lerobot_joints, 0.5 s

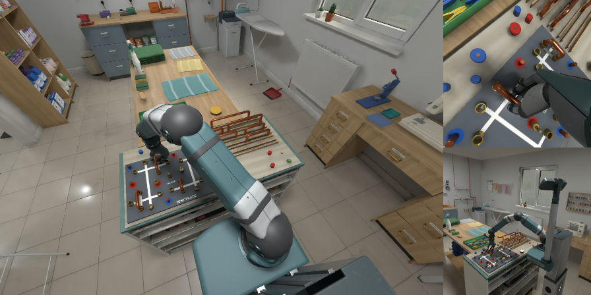R joints -27 50 81 48 117, 585 297 73, 0 60 -80, 0 -80 -60, 9, tips 15 34 124, 24 57 125, 7 59 124. Torso joints 727. Base. Head -21 51. Camera 11 147 792, 58 -22 -78, -35 -94 0
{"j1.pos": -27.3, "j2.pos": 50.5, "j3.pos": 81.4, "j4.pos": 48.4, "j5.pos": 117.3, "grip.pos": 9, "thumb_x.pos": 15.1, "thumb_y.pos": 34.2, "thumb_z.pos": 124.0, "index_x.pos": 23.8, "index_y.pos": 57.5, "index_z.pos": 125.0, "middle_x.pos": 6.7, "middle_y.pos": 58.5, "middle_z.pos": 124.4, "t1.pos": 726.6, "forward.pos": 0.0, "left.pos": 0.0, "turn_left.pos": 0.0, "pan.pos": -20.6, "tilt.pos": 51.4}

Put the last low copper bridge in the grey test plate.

{"j1.pos": -27.2, "j2.pos": 51.1, "j3.pos": 81.3, "j4.pos": 47.9, "j5.pos": 117.3, "grip.pos": 4, "thumb_x.pos": 15.8, "thumb_y.pos": 37.2, "thumb_z.pos": 123.0, "index_x.pos": 22.9, "index_y.pos": 55.9, "index_z.pos": 124.9, "middle_x.pos": 5.7, "middle_y.pos": 57.5, "middle_z.pos": 124.4, "t1.pos": 726.6, "forward.pos": 0.0, "left.pos": 0.0, "turn_left.pos": 0.0, "pan.pos": -20.6, "tilt.pos": 51.3}
